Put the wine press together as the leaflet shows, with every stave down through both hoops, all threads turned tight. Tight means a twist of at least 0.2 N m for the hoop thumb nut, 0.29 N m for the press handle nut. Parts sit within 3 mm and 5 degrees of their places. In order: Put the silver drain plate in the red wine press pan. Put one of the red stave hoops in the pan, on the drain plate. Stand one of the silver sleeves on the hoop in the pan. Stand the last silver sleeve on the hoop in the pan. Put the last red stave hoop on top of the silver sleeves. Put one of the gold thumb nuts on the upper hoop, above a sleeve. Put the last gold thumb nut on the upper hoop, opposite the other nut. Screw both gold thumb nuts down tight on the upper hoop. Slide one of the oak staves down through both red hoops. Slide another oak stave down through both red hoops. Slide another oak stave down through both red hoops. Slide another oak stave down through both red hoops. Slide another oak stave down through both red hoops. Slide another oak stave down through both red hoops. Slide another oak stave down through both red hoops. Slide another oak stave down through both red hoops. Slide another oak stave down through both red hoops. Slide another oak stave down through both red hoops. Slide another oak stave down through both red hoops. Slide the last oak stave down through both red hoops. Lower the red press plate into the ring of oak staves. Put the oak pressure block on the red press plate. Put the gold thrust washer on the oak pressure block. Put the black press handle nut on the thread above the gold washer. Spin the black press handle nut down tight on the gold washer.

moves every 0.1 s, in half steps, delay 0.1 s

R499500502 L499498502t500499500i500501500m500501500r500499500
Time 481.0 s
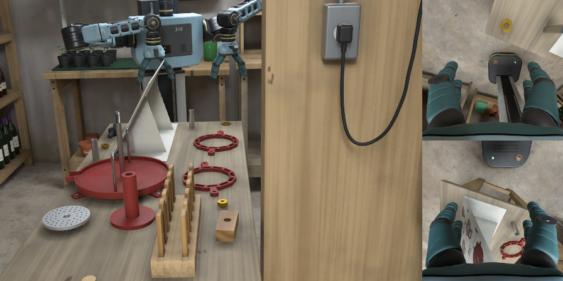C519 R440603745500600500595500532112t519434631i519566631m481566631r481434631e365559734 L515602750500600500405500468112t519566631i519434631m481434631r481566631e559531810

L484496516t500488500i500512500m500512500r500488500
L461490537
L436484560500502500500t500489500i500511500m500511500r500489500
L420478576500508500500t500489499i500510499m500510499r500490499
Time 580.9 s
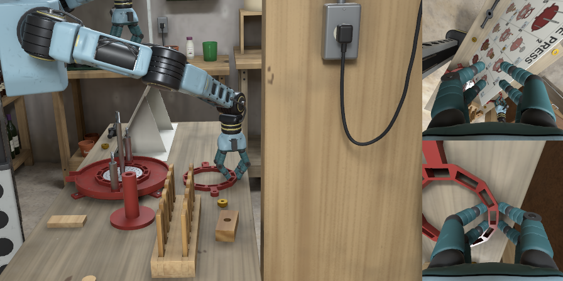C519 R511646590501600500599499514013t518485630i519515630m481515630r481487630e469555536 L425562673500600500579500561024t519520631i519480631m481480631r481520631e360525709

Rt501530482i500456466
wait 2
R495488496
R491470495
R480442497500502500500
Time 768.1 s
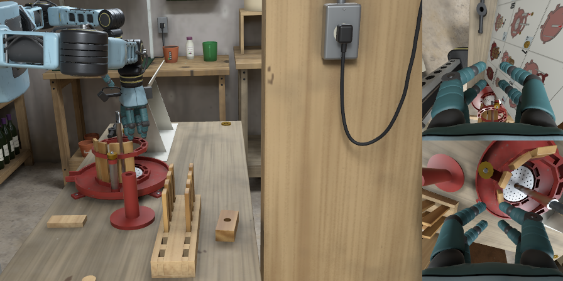C519 R446601565499600504469496595020t519482631i519518631m481518631r481482631e433534486 L415592668500600500599500517021t518519631i519482631m481481631r481519631e345534698

R551438393497580501500e458474421
R553456385497586501500
R556474382497590501500
R558490378497594501500
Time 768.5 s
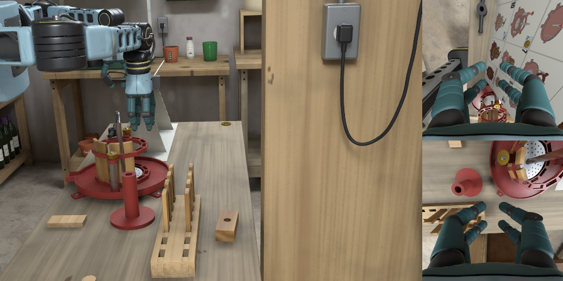C519 R455591546501600503518497598020t519482631i519518631m481518631r481482631e424531472 L415592668500600500599500517021t518519631i519482631m481481631r481519631e345534698

R558502378497596501500
R558512378497596501500
R558518378497596501500
R557526380497592501500e469506472
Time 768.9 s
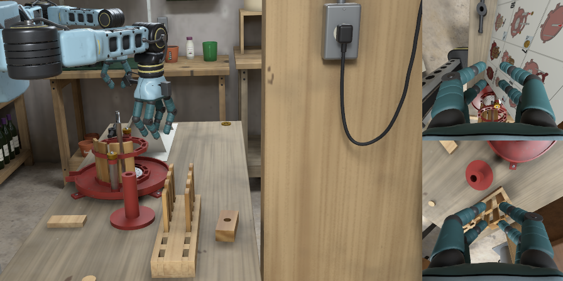C519 R466591525501600502570498572020t519482631i519518631m481518631r481482631e416533463 L415592668500600500599500517021t518519631i519482631m481481631r481519631e345534698

R556534382497586501500e476504479
R555542386497580501500
R553550387498576499500
R545558401498564499500
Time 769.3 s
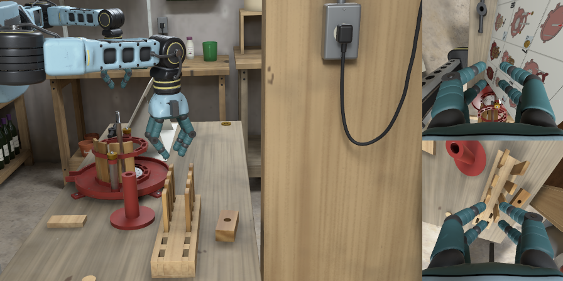C519 R476597504500600501596500527020t519482631i519518631m481518631r481482631e413534460 L415592668500600500599500517021t518519631i519482631m481481631r481519631e345534698

R535564425498548499500
R521554452498530499500
R508532477
hold
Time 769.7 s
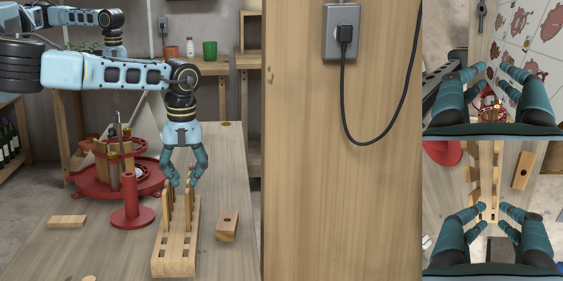C519 R482608492499600501600501499021t519482631i519518631m481518631r481482631e413537461 L415592668500600500599500517021t518519631i519482631m481481631r481519631e345534698

hold
R498500499499500497500
hold
hold
